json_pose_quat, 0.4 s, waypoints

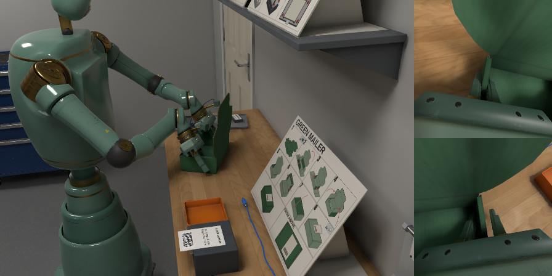R 521 -118 29, 51 -29 -81, -15 -96 25, 30. L 560 95 32, 57 -12 -81, -19 -98 1, 9. Base. Camera 641 -1318 735, -8 89 -44, 100 7 -5
{"right": {"position": [0.521, -0.118, 0.029], "rotation": [0.143, 0.951, -0.039, 0.272], "gripper": 0.030}, "left": {"position": [0.560, 0.095, 0.032], "rotation": [0.033, 0.948, -0.092, 0.303], "gripper": 0.009}, "base": [0.000, 0.000, 0.000]}

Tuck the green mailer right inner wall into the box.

{"right": {"position": [0.522, -0.121, 0.026], "rotation": [0.153, 0.945, -0.043, 0.288], "gripper": 0.028}, "left": {"position": [0.561, 0.097, 0.031], "rotation": [0.029, 0.949, -0.088, 0.301], "gripper": 0.000}}
